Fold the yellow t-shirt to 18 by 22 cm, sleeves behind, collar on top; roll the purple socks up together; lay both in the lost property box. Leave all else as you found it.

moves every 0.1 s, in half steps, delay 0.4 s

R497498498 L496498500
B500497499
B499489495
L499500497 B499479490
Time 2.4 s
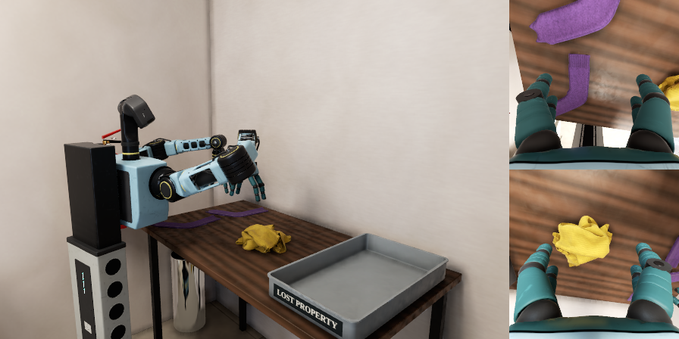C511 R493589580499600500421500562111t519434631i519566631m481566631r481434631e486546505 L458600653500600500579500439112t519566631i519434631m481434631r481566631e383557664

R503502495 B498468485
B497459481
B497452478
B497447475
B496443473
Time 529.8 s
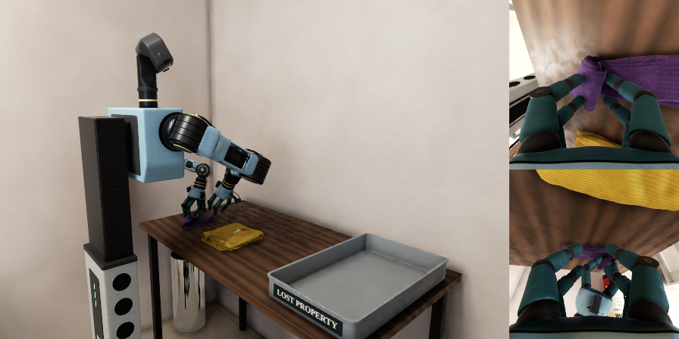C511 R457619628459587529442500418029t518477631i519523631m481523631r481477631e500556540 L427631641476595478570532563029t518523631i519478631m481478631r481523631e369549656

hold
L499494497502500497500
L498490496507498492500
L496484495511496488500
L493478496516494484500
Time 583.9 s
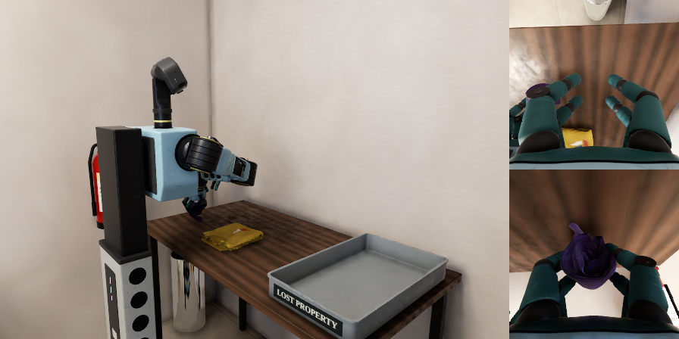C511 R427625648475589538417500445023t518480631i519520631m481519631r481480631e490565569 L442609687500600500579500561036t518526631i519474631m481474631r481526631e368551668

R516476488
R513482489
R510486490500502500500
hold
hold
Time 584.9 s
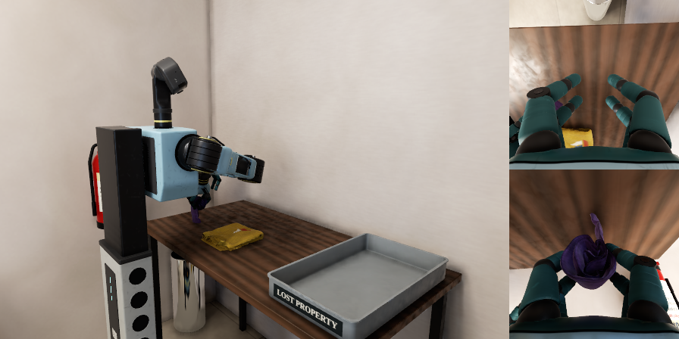C511 R432618645476589539415500447023t518480631i519520631m481519631r481480631e497562567 L442609687500600500579500561036t518526631i519474631m481474631r481526631e368551668

hold
hold
hold
hold
hold
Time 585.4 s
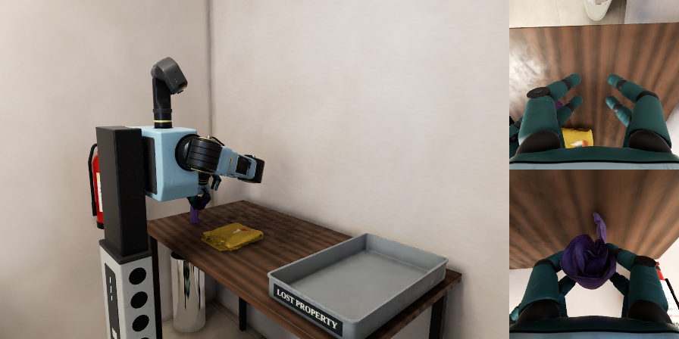C511 R432618645476589539415500447023t518480631i519520631m481519631r481480631e497562567 L442609687500600500579500561036t518526631i519474631m481474631r481526631e368551668

hold
hold
R511488493500504500500
R525478489500508500500
R544464483500512500500
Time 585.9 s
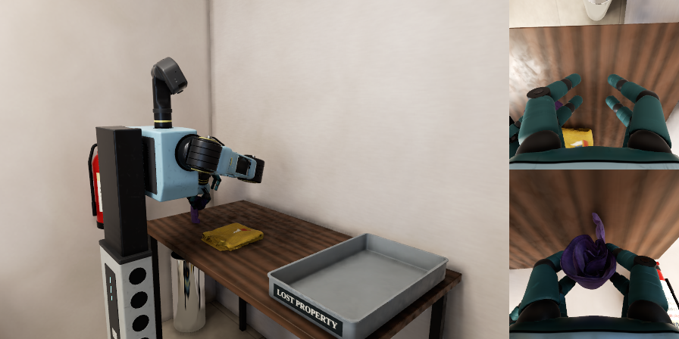C511 R432618645476589539415500447023t518480631i519520631m481519631r481480631e497562567 L442609687500600500579500561036t518526631i519474631m481474631r481526631e368551668

R558454478500516500500
R566450473500518500500e549470470
R569450472499520502500
R572456470497520501500
R575460469498522499500
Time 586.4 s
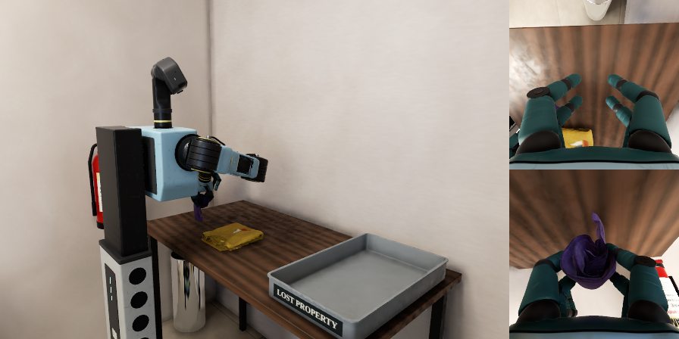C511 R437614644478589540412500452023t518480631i519520631m481519631r481480631e500561565 L442609687500600500579500561036t518526631i519474631m481474631r481526631e368551668

R577468466498522499500
R580474465500524500500
R581480463500524500500
R582484461500524500500
R581486459498522499500
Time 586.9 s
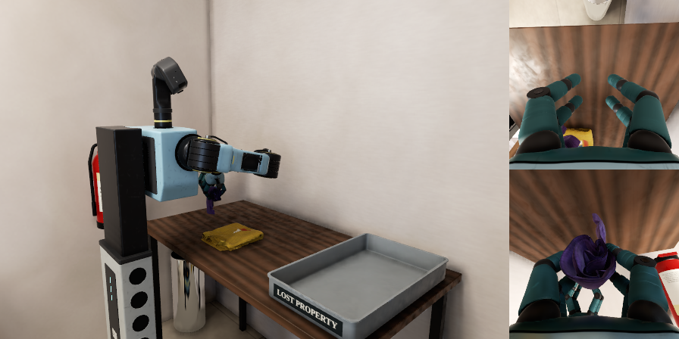C511 R453604638484589543406500466023t518480631i519520631m481519631r481480631e511555557 L442609687500600500579500561036t518526631i519474631m481474631r481526631e368551668

R581486459498522499500
R581488459498522499500
R581488459500522500500
R579490458500522500500
R579490458500524500500
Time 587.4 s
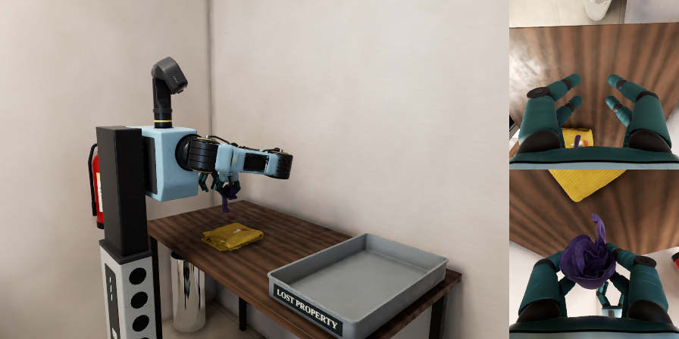C511 R471600631492589545402500483023t518480631i519520631m481519631r481480631e520553545 L442609687500600500579500561036t518526631i519474631m481474631r481526631e368550668

R577492457498522499500
R578492455498522499500
R578494455500522500500
R578494455500524500500e510486441
R578494452500524500500
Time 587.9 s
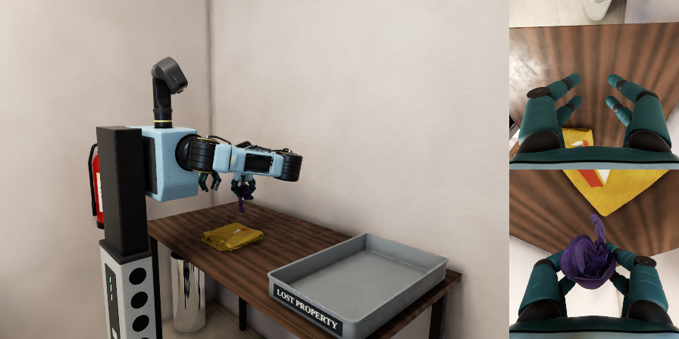C511 R489597622500589546400500500023t518480631i519520631m481519631r481480631e526552531 L442609687500600500579500561036t518526631i519474631m481474631r481526631e368550668

R576494451498522499500
R576496451498522499500
R576496451500522500500
R576498451500522500500
R576496451500522500500
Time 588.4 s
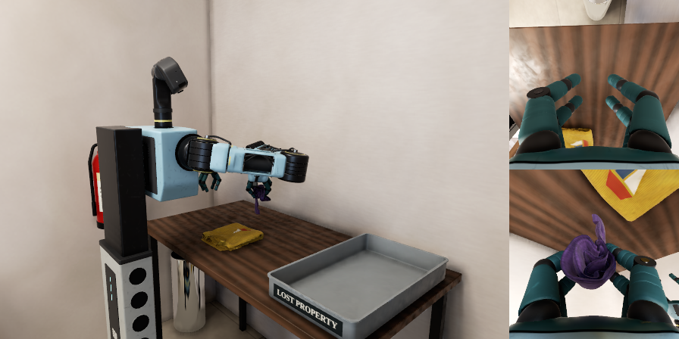C511 R507596613507589545401499517023t518480631i519520631m481519631r481480631e529550518 L442609687500600500579500561036t518526631i519474631m481474631r481526631e368550668

R576496451499522497500
R576496451499524497500
R576498451500524500500
R575496453500522500500
R574496450500522500500
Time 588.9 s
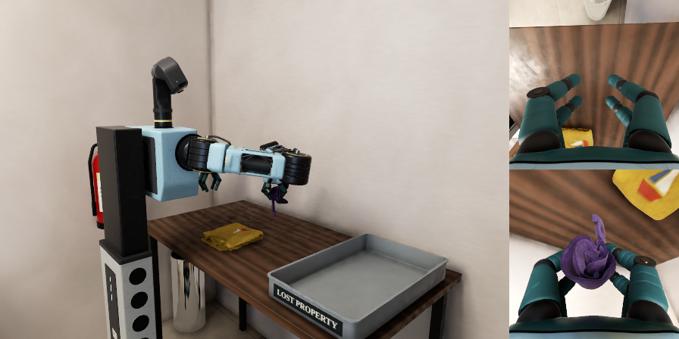C511 R524596603514589543405499533023t518480631i519520631m481519631r481480631e530549505 L442609687500600500579500561036t518526631i519474631m481474631r481526631e368550668

R573496449498522499500
R572498446498522499500
R572498446499522497500
R571498444501522498500
R569498443501524498500e490486469
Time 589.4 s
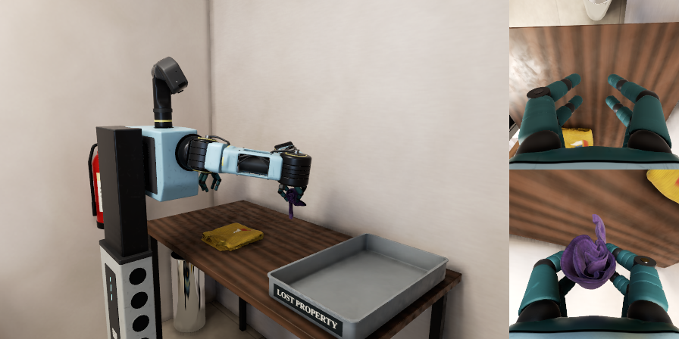C511 R541595593521589540412499548023t518480631i519520631m481519631r481480631e528548495 L442609686500600500579500561036t518526631i519474631m481474631r481526631e368550668

R568498442500524500500e489490471
R565498438500524500500e490490473
R562498436500522500500
R561500433498520499500
R561498433498520499500
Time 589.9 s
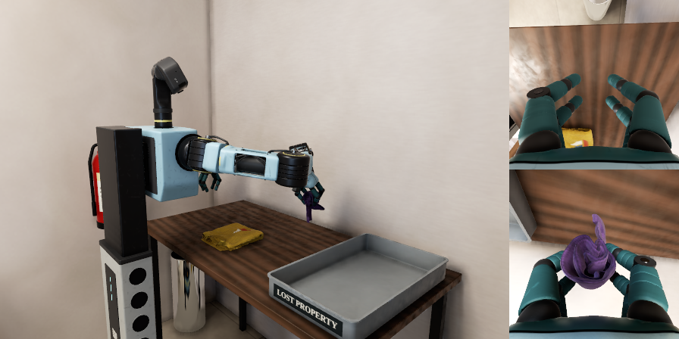C511 R558595581528589536422500562023t518480631i519520631m481519631r481480631e526546487 L442609686500600500579500561036t518526631i519474631m481474631r481526631e368550668

R561500433500520500500
R559500432501518498500
R559502432501518498500
R557504431498518499500
R557506431498520499500
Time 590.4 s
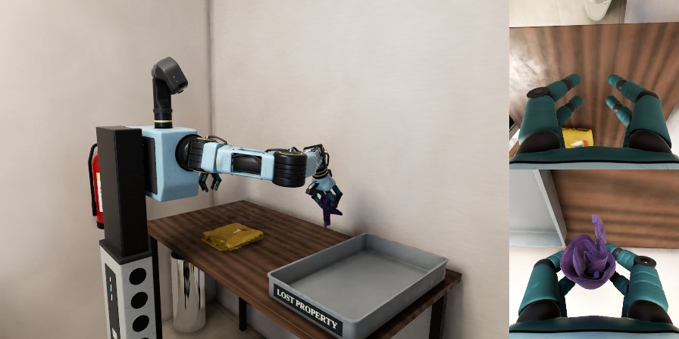C511 R572595567533589530433500574023t518480631i519520631m481519631r481480631e523545481 L442608686500600500579500561036t518526631i519474631m481474631r481526631e368551668

R556506433498518499500
R556506433501518498500
R557504431501518498500
R557506431500518500500
R556508430498518499500
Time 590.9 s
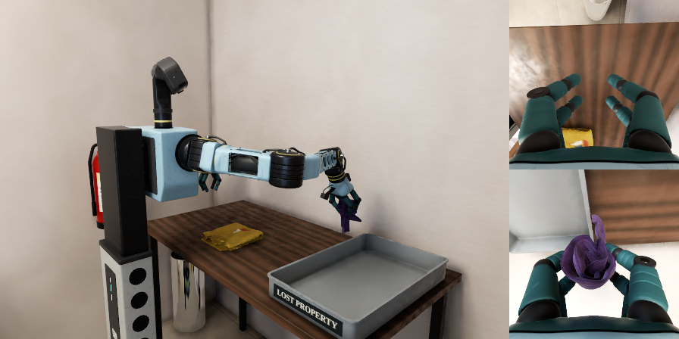C511 R586596553537589525444500583023t518480631i519520631m481519631r481480631e521544477 L442608686500600500579500561036t518526631i519474631m481474631r481526631e368551668

R556508430498518499500
R556508430499518497500
R552508433501518498500
R542506446500516500500
R530504459498512499500
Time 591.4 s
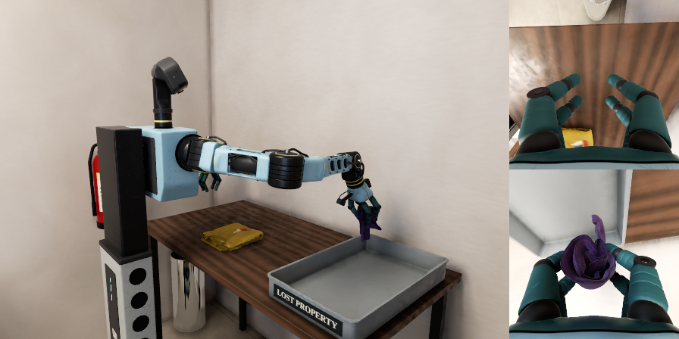C511 R599598538540589520455500589023t518480631i519520631m481519631r481480631e520545475 L442608686500600500579500561036t518526631i519474631m481474631r481526631e368551668

R516502477
hold
R499498497
hold
hold
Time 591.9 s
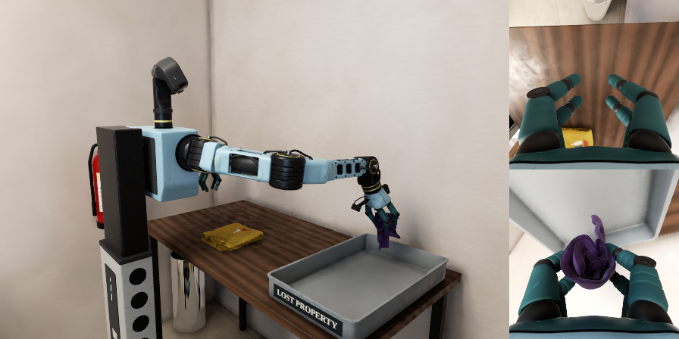C511 R609600526542589516465500594023t518480631i519520631m481519631r481480631e521545477 L442608686500600500579500561036t518526631i519474631m481474631r481526631e368551668

hold
R497498501
R496498502
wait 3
R498504499
R500512500
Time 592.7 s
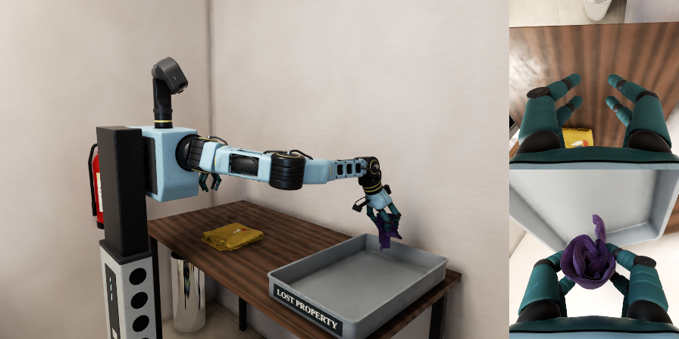C511 R610600526543589515466501594023t518480631i519520631m481519631r481480631e521546477 L442608686500600500579500561036t518526631i519474631m481474631r481526631e368551668

R502522501e506500510
R504528500503500499500
R504532500
R503536499
R502536501
R502536501
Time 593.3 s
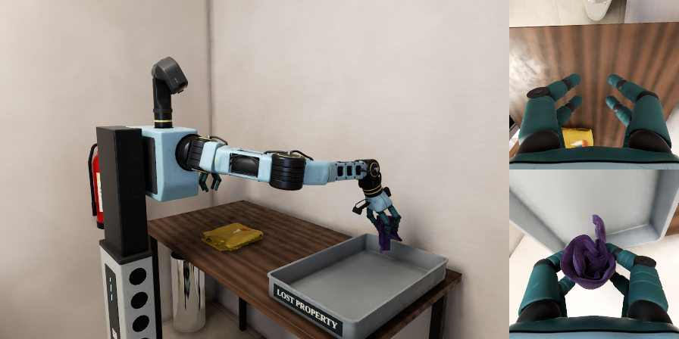C511 R610603526542589515466501594023t518480631i519520631m481519631r481480631e521546478 L442608686500600500579500561036t518526631i519474631m481474631r481526631e368550668

R500536500
R500536500
R498534499
R497536501
R497536501
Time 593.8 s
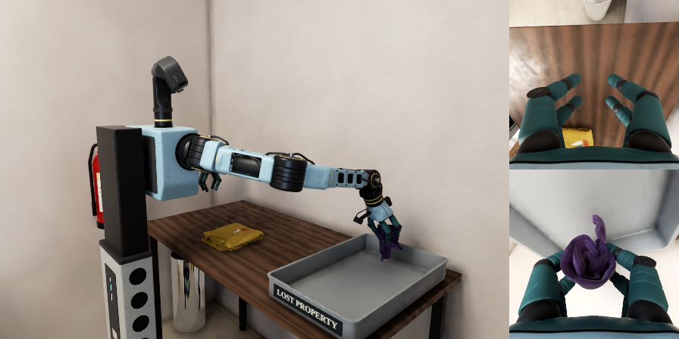C511 R611611526543589516466500594023t518480631i519520631m481519631r481480631e522548480 L442609686500600500579500561036t518526631i519474631m481474631r481526631e368550668

R497536501
R495536504
R496534507
R493532512
R490528517
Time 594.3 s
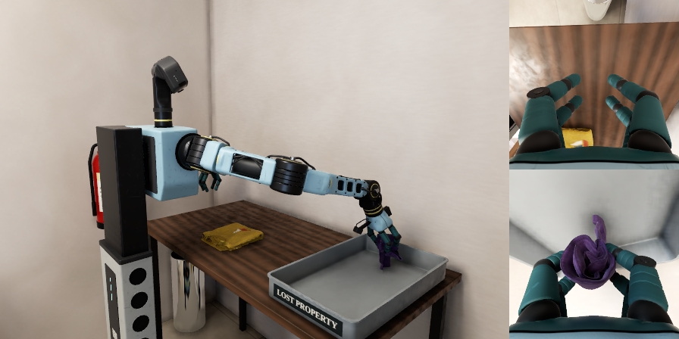C511 R612619526543589516466500594023t518480631i519520631m481519631r481480631e523550482 L442608686500600500579500561036t518526631i519474631m481474631r481526631e368550668

R489526524
R489524524
R490522526
R490520526
R490516522
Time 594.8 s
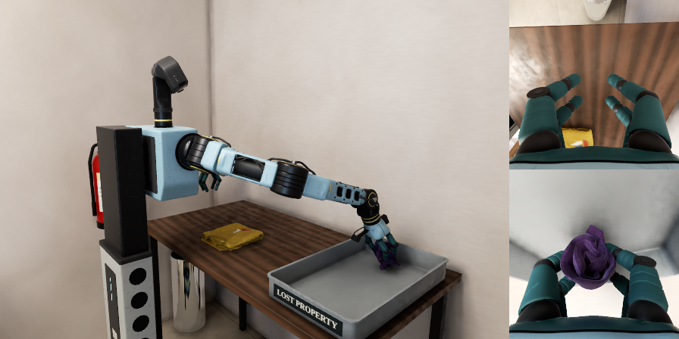C511 R611627529543589516466500594023t518480631i519520631m481519631r481480631e523553484 L442608686500600500579500561036t518526631i519474631m481474631r481526631e368550668

R491510516
R492504509
hold
R497500501
hold
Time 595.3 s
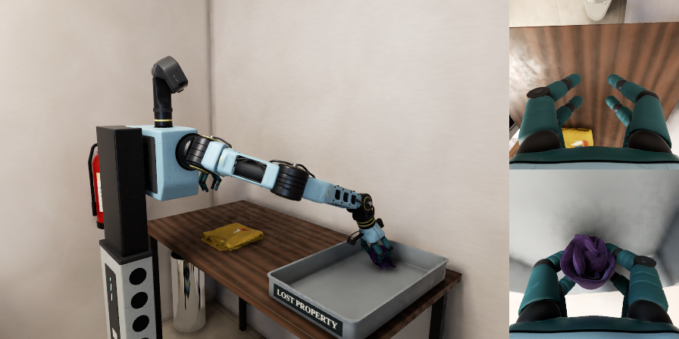C511 R609632534543589516466500594023t518480631i519520631m481519631r481480631e524556487 L442609686500600500579500561036t518526631i519474631m481474631r481526631e368550668

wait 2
R498498499502500501500
R498498499504500500500
R498500499508500502500
R498500499511500504500
R498502499511500504500
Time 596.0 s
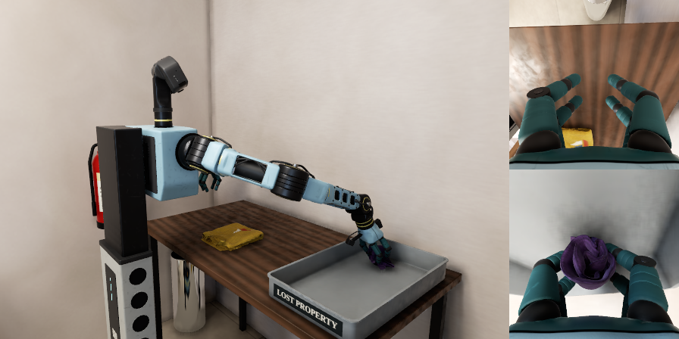C511 R608632535543589516466500594023t518480631i519520631m481519631r481480631e524556488 L442609686500600500579500561036t518526631i519474631m481474631r481526631e368550668

R498502499514500503500e501498498
R498502499514500503500
R498500499514500503500
R497500501511500504500
R497500501511500504500
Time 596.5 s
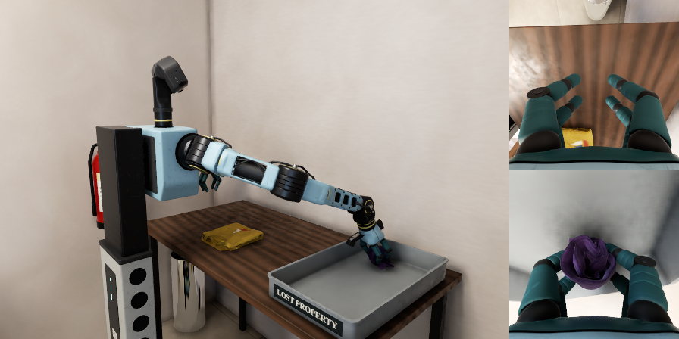C511 R608633536540589522466492594023t518480631i519520631m481519631r481480631e524556487 L442608686500600500579500561036t518526631i519474631m481474631r481526631e368550668

R497502501513500505500
R497502501513500505500
R497502501510500503500
R498500499506500501500
R498500499504500500500
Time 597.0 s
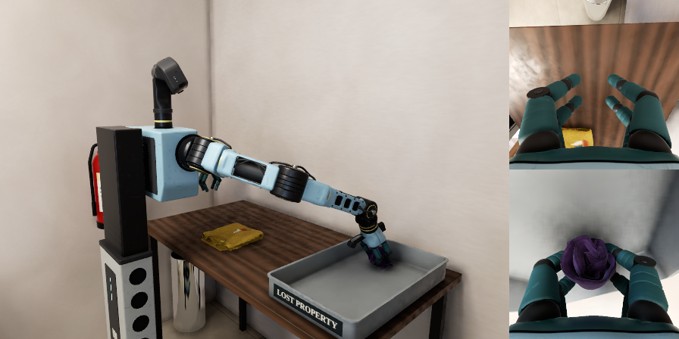C511 R608633536538588530467482593023t518481631i519520631m481519631r481480631e524557487 L442608686500600500579500561036t518526631i519474631m481474631r481526631e368551668

hold
hold
hold
hold
hold
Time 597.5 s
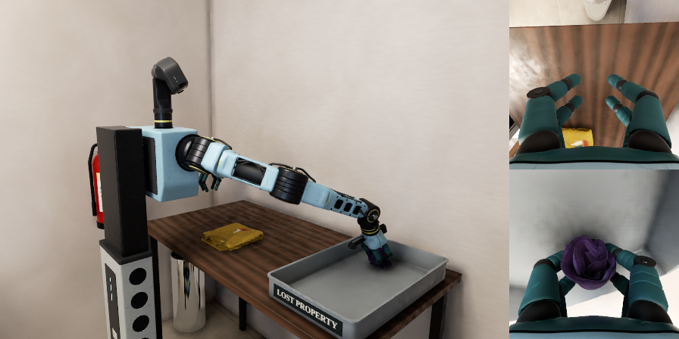C511 R608634536536586536467476591022t518481631i519520631m481519631r481480631e523558487 L442608686500600500579500561036t518526631i519474631m481474631r481526631e368551668

R496498502m500501500
R495498504t500495501i500505501m500505501r500495500
R494496506498500499500t500488501i500512501m500513501r500488500
R493496508t500483500i500517500m500516500r500484500
R494496510497500501500m500514500r500487500
R494496510497500501500
R494496510
R493496508498498499500
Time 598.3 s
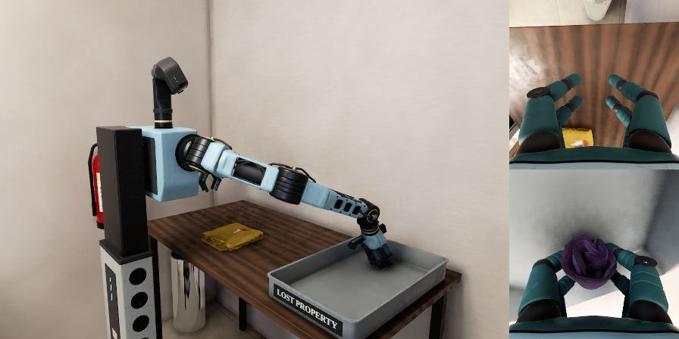C511 R608634537536586536467476591030t518476631i519523632m481523631r481476631e523558487 L442608686500600500579500561036t518526631i519474631m481474631r481526631e368551668

R493496508498498499500
R493496508497500498500
R495496509
R496498507
hold
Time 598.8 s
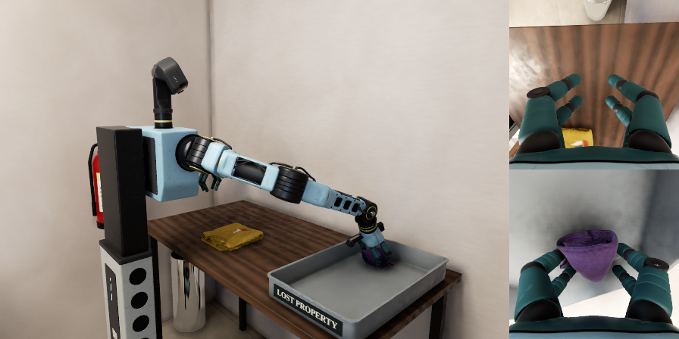C511 R607633539536587534467478592057t518463631i519537631m481537631r481464631e524557487 L442609686500600500579500561036t518526631i519474631m481474631r481526631e368551668

hold
hold
hold
hold
hold
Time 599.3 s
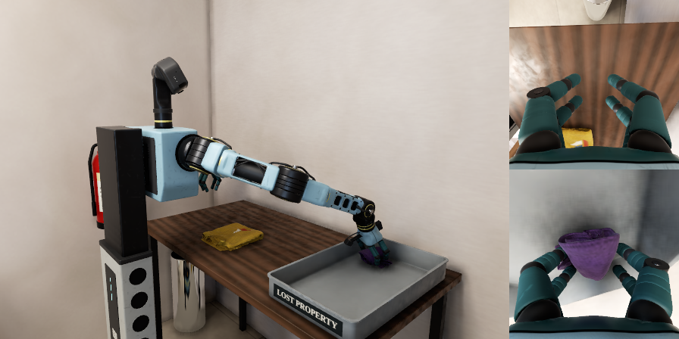C511 R607633540536587533467479592057t518463631i519537631m481537631r481464631e524557487 L442609686500600500579500561036t518526631i519474631m481474631r481526631e368551668

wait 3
R499496497t500495500i500505500m500505500r500495500
R498496495498500499500t500490500i500510500m500510500r500489500
R500496491
R501496489497500498500
R502496488
R502496488497500498500
R501496487496500500500
R501496487496498500500
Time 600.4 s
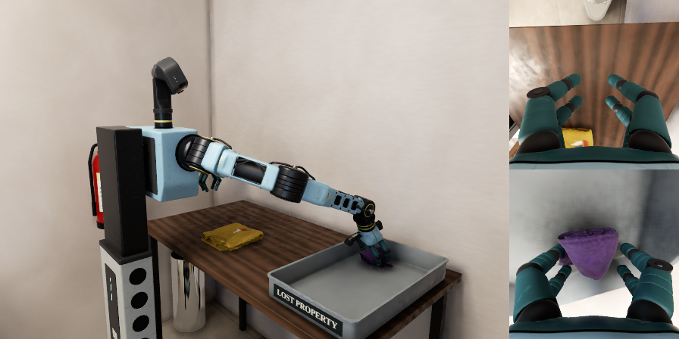C511 R607633539537587532467480592074t518454631i519545631m481545632r481455632e524557487 L442608686500600500579500561036t518526631i519474631m481474631r481526631e368551668

R502496488
R502496488497500498500
R502498488
R502498488497500498500
R502498485497500498500
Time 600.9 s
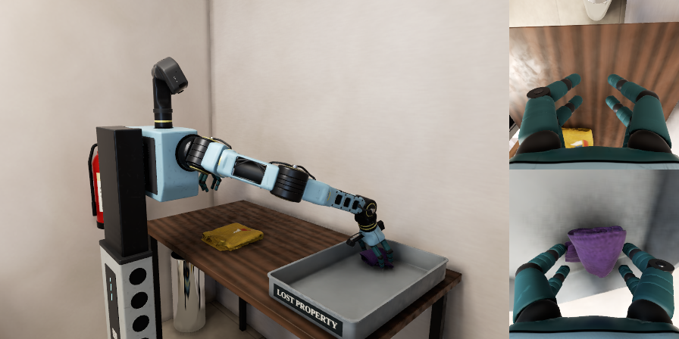C511 R608632537537588530466483592077t518453631i519547631m481547631r481453631e524556487 L442608686500600500579500561036t518526631i519474631m481474631r481526631e368551668

R502496485
R502496485497500498500
R502498488
R501498489
R502498492498500499500
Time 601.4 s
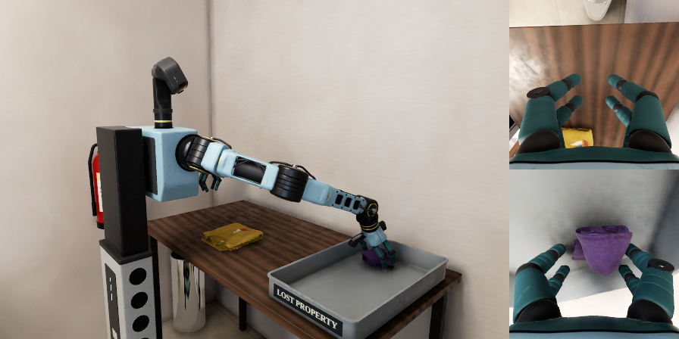C511 R609632534538588528466486593077t518453631i519547631m481547631r481453631e524556486 L442608686500600500579500561036t518526631i519474631m481474631r481526631e368551668

R500498496
hold
hold
R498498496
R498498495498500499500
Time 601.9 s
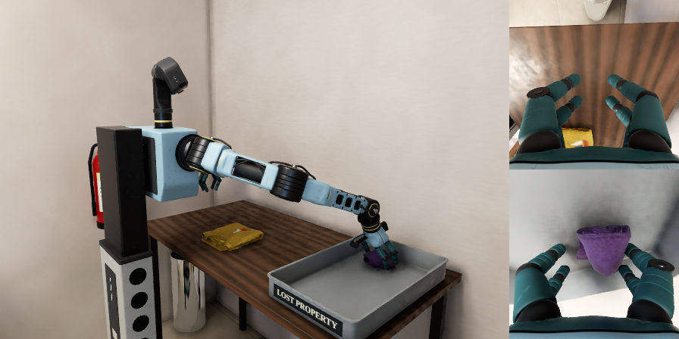C511 R610632532539588526466487593077t518453631i519547631m481547631r481453631e523556486 L442608686500600500579500561036t518526631i519474631m481474631r481526631e368551668

R500496491496502500500
R501496489494502499500
R502496488
R502496485495500497500
R502494485495500497500
R501494487495500497500
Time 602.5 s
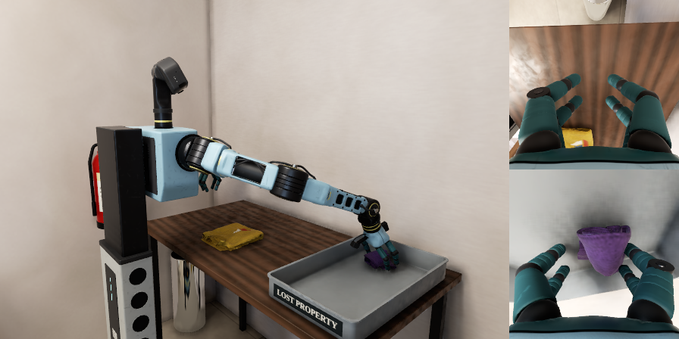C511 R610632531539589525466489593077t518453631i519547631m481547631r481453631e523556486 L442608686500600500579500561036t518526631i519474631m481474631r481526631e368551668

R502494488494500499500
R502494488494500499500
R502494488494500499500
R501492487495500497500
R501492487495500497500
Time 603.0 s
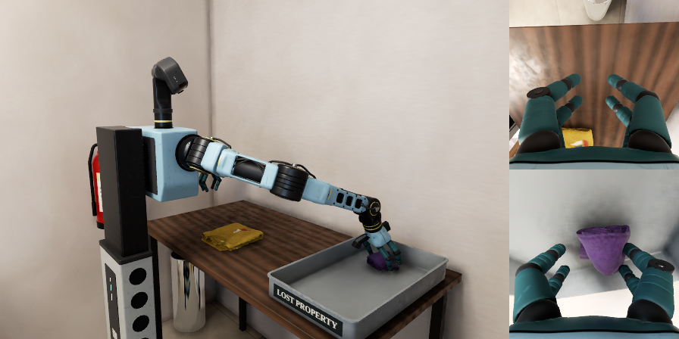C511 R611631528541589521466493594077t518453631i519547631m481547631r481453631e523555485 L442608686500600500579500561036t518526631i519474631m481474631r481526631e368551668

R502492488495500497500
R501492489
R499494493497500498500
hold
hold
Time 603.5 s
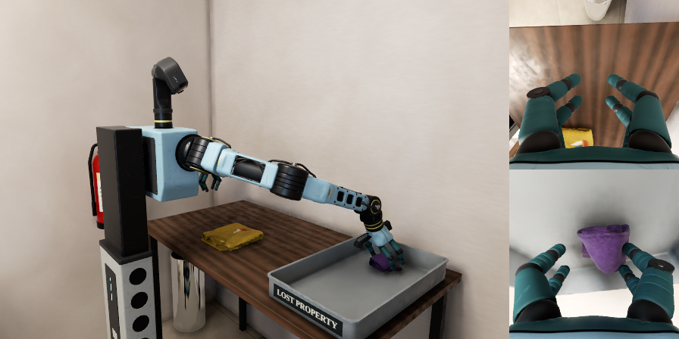C511 R612630525542589517466498594077t518453631i519547631m481547631r481453631e523555485 L442608686500600500579500561036t518526631i519474631m481474631r481526631e368551668

R498498499
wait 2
R498492499
R499484497
R499476497
R499468497
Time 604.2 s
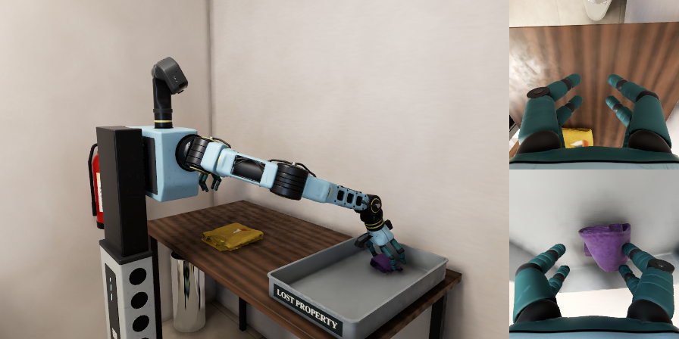C511 R612629524543589516466500594077t518453631i519547631m481547631r481453631e523554484 L442608686500600500579500561036t518526631i519474631m481474631r481526631e368551668

R498464499499500502500
R498462499
R495464497498496503500
R492464498497494505500
R488464498499492506500
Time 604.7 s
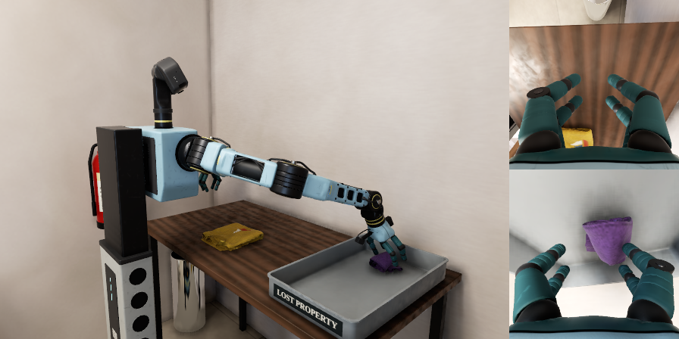C511 R613625523543589516466500594077t518453631i519547631m481547631r481453631e523553483 L442608686500600500579500561036t518526631i519474631m481474631r481526631e368551668

R485466498499492506500
R483468497499492506500
R480468498497494505500
R478470499497494505500
R476472498497494505500
